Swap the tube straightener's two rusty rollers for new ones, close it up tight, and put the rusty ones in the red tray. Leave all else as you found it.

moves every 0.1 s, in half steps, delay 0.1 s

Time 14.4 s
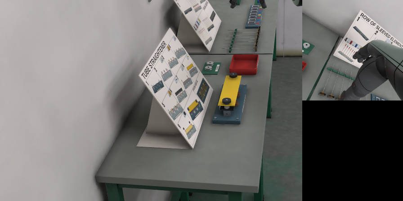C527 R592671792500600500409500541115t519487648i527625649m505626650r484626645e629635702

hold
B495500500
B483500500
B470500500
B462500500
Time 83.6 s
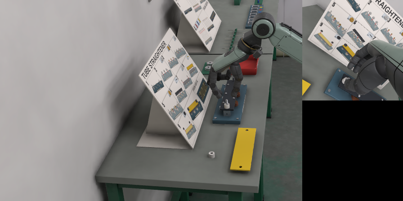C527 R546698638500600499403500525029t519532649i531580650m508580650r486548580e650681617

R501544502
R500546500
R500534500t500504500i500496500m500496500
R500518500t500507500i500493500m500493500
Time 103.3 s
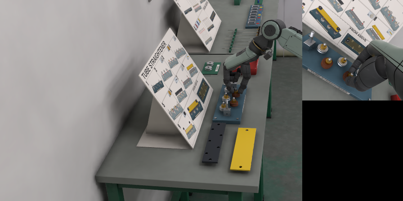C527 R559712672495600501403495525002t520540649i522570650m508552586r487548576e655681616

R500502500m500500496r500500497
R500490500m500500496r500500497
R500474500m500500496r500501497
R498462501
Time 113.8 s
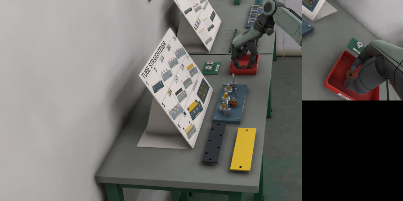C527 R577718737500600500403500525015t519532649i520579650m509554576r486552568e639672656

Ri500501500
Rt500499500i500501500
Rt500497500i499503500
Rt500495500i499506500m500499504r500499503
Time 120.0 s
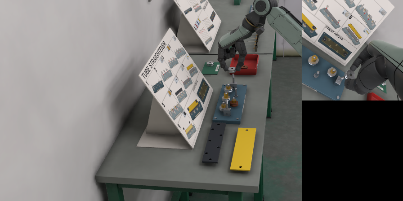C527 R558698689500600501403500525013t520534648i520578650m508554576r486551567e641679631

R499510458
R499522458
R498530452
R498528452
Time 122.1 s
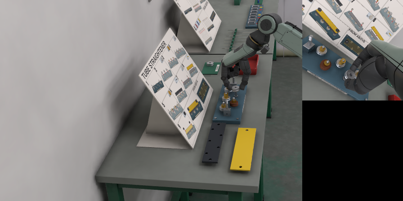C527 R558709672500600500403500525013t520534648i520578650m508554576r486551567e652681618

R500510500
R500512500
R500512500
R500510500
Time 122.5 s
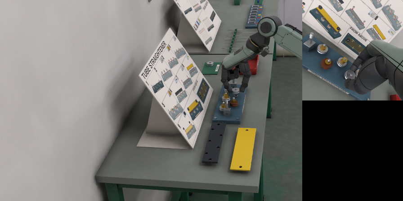C527 R558712672500600500403500525013t519534648i521578650m508554576r486551567e652681618

R500510500
R500510500
R500508500
hold
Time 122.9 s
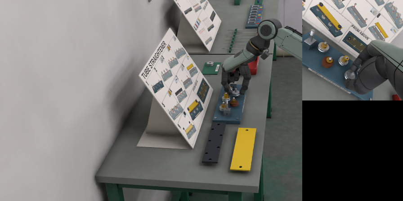C527 R558714672500600500403500525013t519534648i521578650m508554576r486551567e653681617

hold
hold
R500500500t500504499i501496499
Rt500499500i500499500
Ri500501500
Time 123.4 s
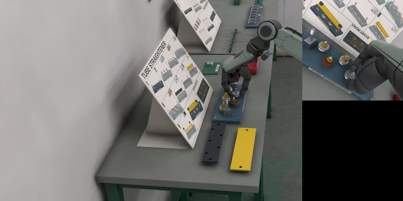C527 R558714672500600500403500525014t519533648i521578650m508554576r486551567e653681617

hold
Rt500499500i500501500
Ri500501500
Rt500495500i499505500m500500501r500500501
Rt500495500i499506500m500499506r500498506
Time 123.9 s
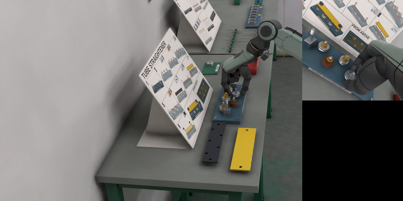C527 R558714672500600500403500525016t519531649i520580650m508554576r486551567e653681617

Rm500498509r500499506
Rm500498509r500499506
Rm499500507r501499506
Rm500500503r501499506
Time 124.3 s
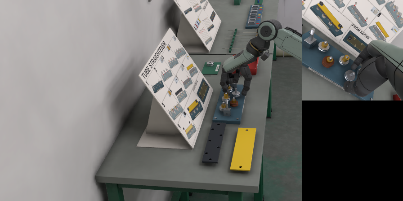C527 R558714672500600500403500525023t519527649i519586650m508551585r486550574e653681617

R500490500m500500503
R500472500m500501502
R500460500
R500456500m500501501
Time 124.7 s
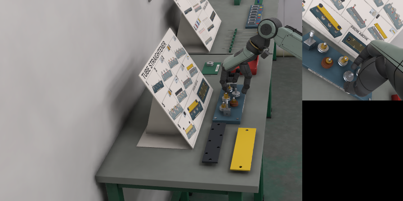C527 R558710672500600500403500525024t519527649i520586650m508552588r487549579e652681618

R496460496500500500500t500503500i500497500m500500501
R483468488501500502500t501505500i501493500
R475478486502500504500i500495500
R474490484t500504500i500495500
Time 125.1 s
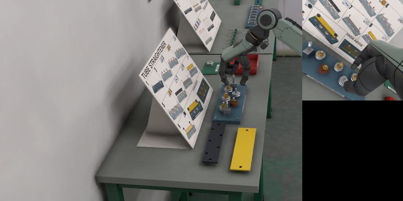C527 R556702670499600501403498525018t520530648i520582650m508552589r487549579e649681620

R473500482499500503500t500503500i501495500
R467506478500500504500t500503500
R471514481t499500500i500499500
R487526491502500504500t500504499i500496499m500500498r500500499
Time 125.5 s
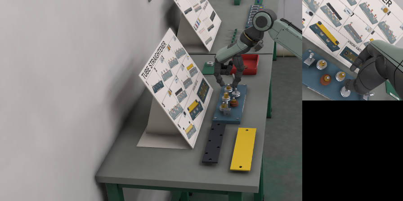C527 R549702666497600501403496525012t520534649i521577650m508552589r487549579e648681620

R499534498t500501500i499500500m499500500r500499501
R502534499i500499500
R500526500t500503499i500497499m500500499r500500499
R500514500t500501500i500498500m500500501r499500500
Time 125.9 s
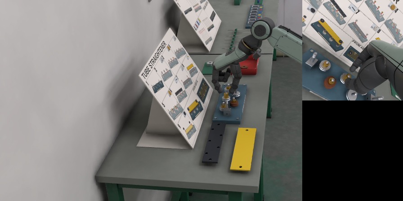C527 R549709665495600501403495525010t520535648i521576650m507552589r487548580e651681618

Rt500505500i500497500
Rt500507501r500500501
Rt500503501i501497501
Rt500504500i501497500
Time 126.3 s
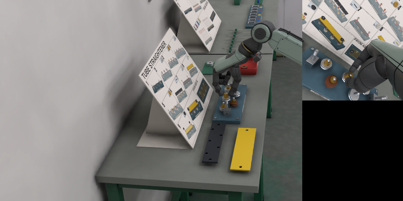C527 R548710665495600502403495525004t520539648i521573650m508552590r486548580e651681618

Rt500498500i501496500
Rt500505499i500497499m500500499r500500499
Rt500508498i500494498m500500497r500500497
Rt501510497m500500496r500500496
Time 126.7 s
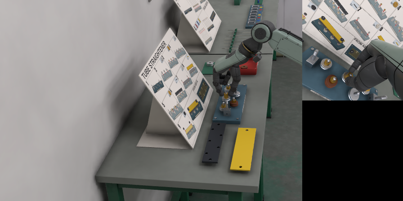C527 R549710665495600502403495525002t519540649i522571650m508552589r487548579e651681618

Rt501510498i501493498m500500496
R500492500t501509498m500500496r500500497
R500474500m500500496r500500497
R498462501m500500496r500500497
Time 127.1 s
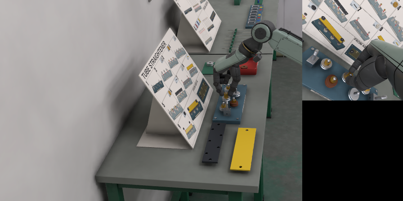C527 R549710665495600502403495525001t519542649i521571650m508552585r487548576e651681618

R498462501m500500496r500500497
R513476509m500500496r500501497
R536496522
R548512530m500500497r500501497
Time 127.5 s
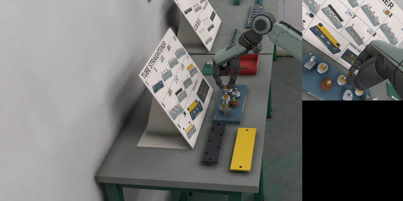C527 R550702666495600502403495525001t519542649i521571650m508553580r487549572e649681619

R545516527
R529512519500500500500m500501498r500501498
R511506508
Rm500501499r500502499
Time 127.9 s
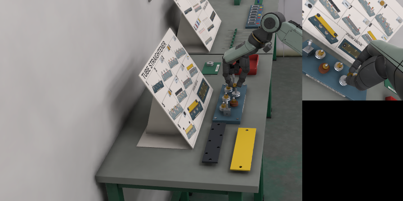C527 R559705672495600501403494525001t519542649i521571650m508553577r487550569e654681617

R500500500
hold
hold
hold
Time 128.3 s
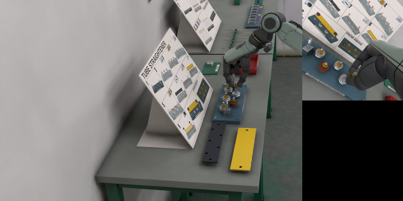C527 R559705672495600502403495525001t519542649i521571650m508554576r487552568e654681617

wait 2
R502500499
R502504499
R500510500
R500512500
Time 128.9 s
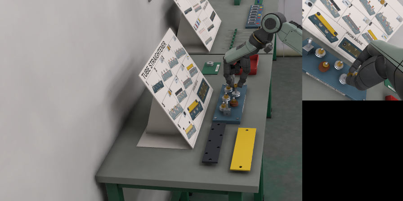C527 R559706672495600502403495525001t519542649i521571650m508554576r487552568e654681617

R500512500
R500512500
R502510499
R502510499
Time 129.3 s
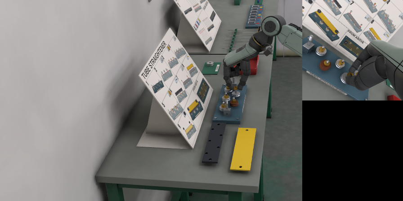C527 R559709672495600501403495525001t519542649i521571650m508554576r487552568e655681616

R500512500
R500512500
R500510500
R500506500
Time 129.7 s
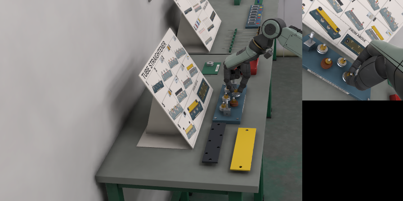C527 R559711672495600501403495525001t519542649i521571650m508554576r487552568e655681615

hold
hold
hold
Rt501505499i501496499
Rt500501500i500499500
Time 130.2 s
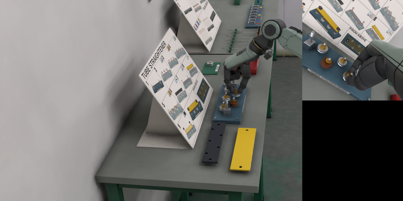C527 R559712672495600502403495525002t519542649i522571650m508554576r487552568e655681615

Rt500499500i500501500
hold
Rt500499500i500501500
Rt500499500
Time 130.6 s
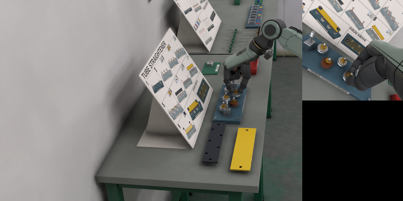C527 R559712672495600502403495525004t519541649i522573651m508554576r487552568e655681615

Rt500495500i499504500
Rt500493499i499505499m500501504r500498505
Rt500493499i499503499m500501505r500497508
Rt501498500i500501500m500499505r500497508
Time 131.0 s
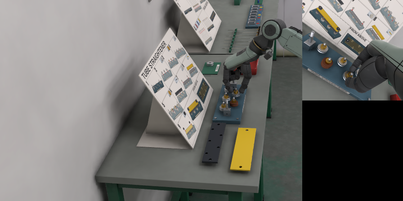C527 R559712672495600502403495525011t519536649i521577650m508554578r487550570e655681615

R500494500m500498509r500499506
R500476500m500497506r500500504
R500460500t500501500m500499505r500500503
R500458500m500500503
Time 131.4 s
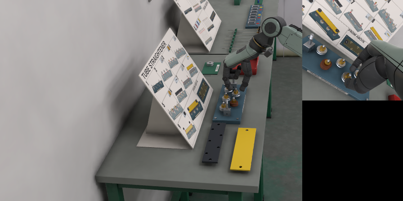C527 R559707672495600502403494525011t520535649i521577650m508552587r487549579e654681616

R496466493
R490476471m500501502
R485488452
R482496442
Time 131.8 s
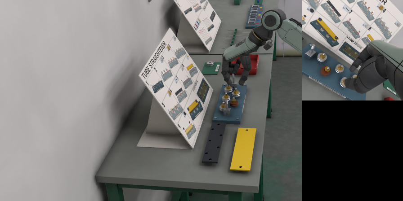C527 R557701666495600502403495525011t520535649i521577650m508552589r487548579e654681616

R483502444
R485510452
R488520463
R495534480
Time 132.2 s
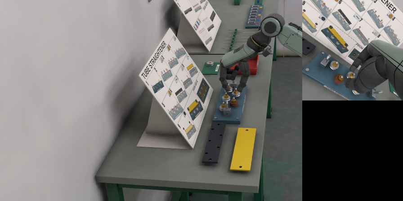C527 R554703655495600502403495525011t520535649i521577650m508553590r487548579e658681614

R500540496
R500538500
R500530500t500503500i500497500
R500518500t500505500i500494500
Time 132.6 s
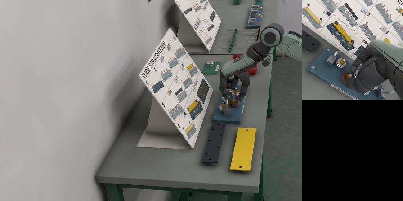C527 R554712654495600501403495525010t520536649i521577650m508553590r487548579e660681613

hold
Rt500505500i500499500
Rt500506500
Rt500504499i500498499
Rt500505498i501493498m500500499
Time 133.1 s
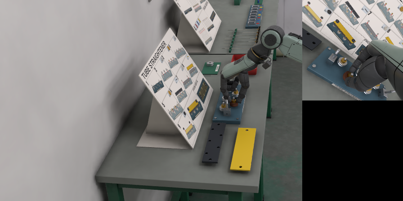C527 R554712654495600501403495525005t520539650i521573650m508553590r487548579e661681613

Rt501509497i502489497m500499496r500500496
hold
Ri501492498m500500496
Rm500500496r500500497
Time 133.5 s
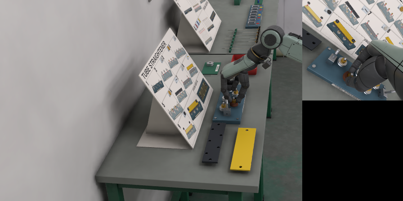C527 R554712654495600501403495525002t520540649i522570650m508552586r487549576e661681613

R501498502m500500496r500500497
R501484502
R498468501t500507498i501494498m500500496r500501497
R500460500t500505499i501495499r500501497
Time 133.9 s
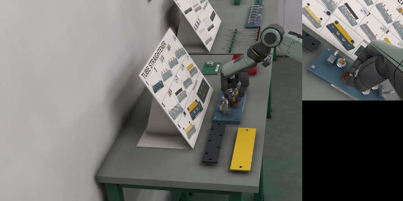C527 R554708654495600502403495525002t520540649i521570650m508552582r487549572e660681613

R498462505m500501497
R492472515r500501499
R487486527
R483502533t500504499i500496499m500500501r500501501
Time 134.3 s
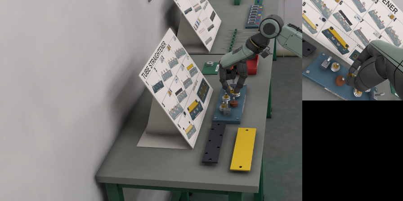C527 R552702657495600502403495525003t520540649i522571650m508553579r487550570e655681616

R482512536m500500502r500500502
R484514535m500500503
R488512526i501495498
R495506513t500505499i501494498
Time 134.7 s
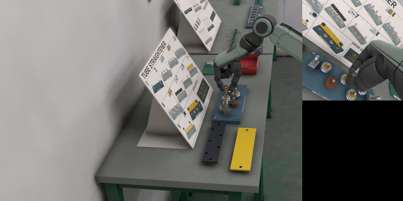C527 R549705664495600501403495525003t520540649i521571650m508553581r487550572e650681619

Ri501494498m500500499r500500499
Ri501495499m500500498
Rt500504499i501496499m500500499
Rm500500501r500500501
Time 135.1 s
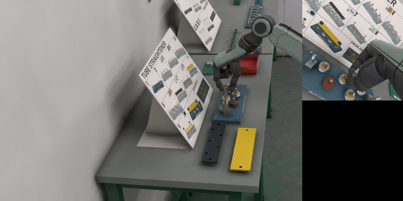C527 R549705665495600501403495525003t520540649i522571650m508553580r487550571e650681619

Ri500496499
hold
hold
hold
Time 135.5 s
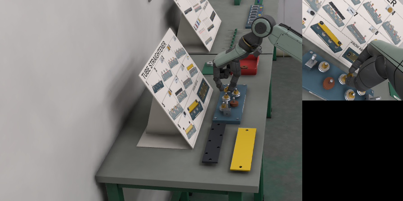C527 R549705665495600502403495525003t520540649i521571650m508553582r487550572e650681619

R497500499
R497502499
R498506501
R500510500
R500512500
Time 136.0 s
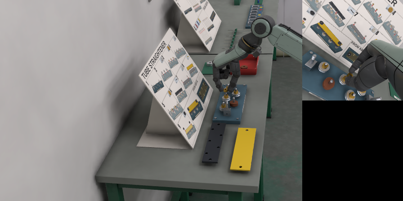C527 R548706665495600502403495525003t520540649i521571650m508553582r487550572e650681619

R500512500
R500510500
R500510500
R500510500
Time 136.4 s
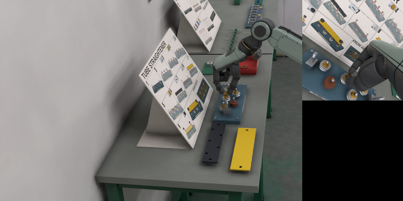C527 R548708665495600502403495525002t520540649i521570650m508553582r487550572e651681618

R500508500t500505499i501495499
Rt500506498i501494498
Rt500507498m500500499r500500499
Rt501508498i501494498m500500497r500500498
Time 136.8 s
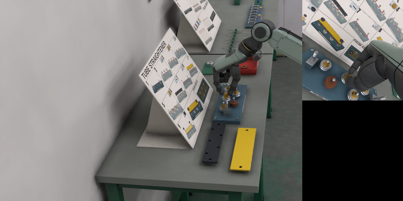C527 R548709665495600502403494525002t520540649i522569650m508553582r487550572e651681618

Rt500505499i500496499m500500498r500500499
Rt500501500i500499500m500500501r500500501
Rt500499500i500501500
Rt500499500
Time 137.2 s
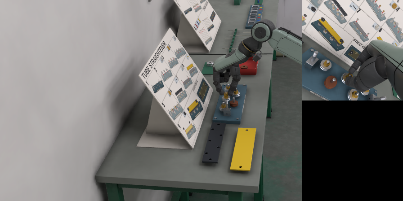C527 R548709665495600502403494525003t520539649i521569650m508553580r487550572e651681618

Rt500499500i500501500
Rt500499500i500501500
Rt500496500i499505500
Ri499507500m500500503r500499503
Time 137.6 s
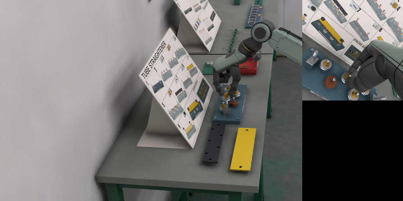C527 R548710665495600502403495525006t519537649i522571650m508553581r487550572e651681618

Rt500498500i499505500m500498505r500499505
Rm500499506r500499506
R500494500t500501500r500499504
R500476500m499500503
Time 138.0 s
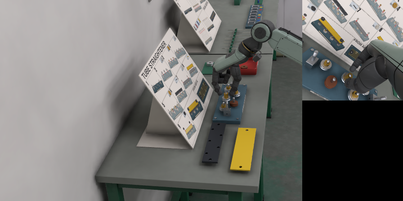C527 R548710665495600502403495525011t519535649i521577650m508552587r487549578e651681618

R503464496t500499500i500502500m499500502r500500501
R505464488499500498500t500495500i499506500r500500501
R510472479498500496500t500491500i499509500
R510484475498500496500
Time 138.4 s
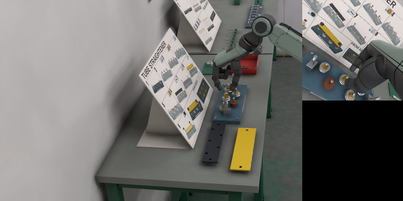C527 R549703664495600501403495525013t519534649i521578650m508552589r487549579e650681619

R511494477498500496500
R512500479498500496500
R511506477498500496500
R510516475498500496500
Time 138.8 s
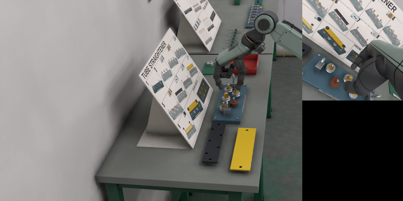C527 R552701658498600500403498525023t519526649i520586650m508552589r487548580e652681617

R509528478
R505540488499500498500
R503546496
R500540500
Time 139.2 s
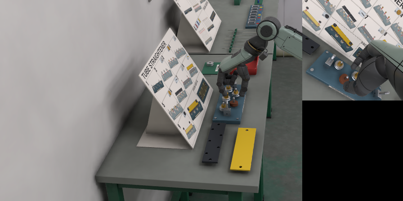C527 R554709654500600500403500525024t519526649i520586650m508552589r487548580e657681615

R500530500t500505500i500497500
R500516500t500508500i500493500
R500506500
R500502500t500506500i500494500
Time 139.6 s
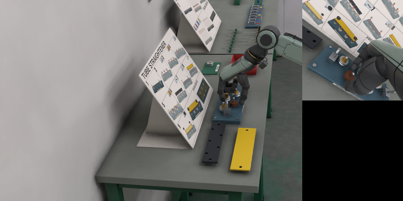C527 R554714654500600500403500525017t519531649i520582650m508552589r487548580e658681614

Rt500501500
Rt501505499i501496499m500500499r500500499
Rt501509497i501493498m500500497r500500497
R500500500t501510497i501492498m500500496r500500496
Rt501511497i501492498m500500496
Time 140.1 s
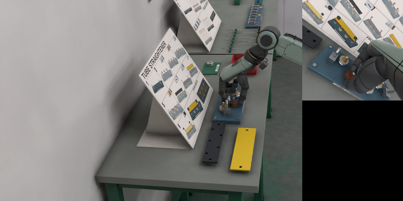C527 R554714654500600500403500525013t519533649i521578650m508552587r487548578e658681614

Rm500500496r500500497
Rm500500496r500500497
R500492500m500500496r500500497
R500472500m500500496r500501497
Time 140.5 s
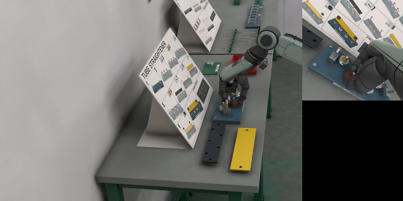C527 R554714654500600500403500525012t520534649i521578650m508552582r487548574e658681614

R498456501m500500496r500501497
R500450500
R501452506m500501497r500501497
R504462522
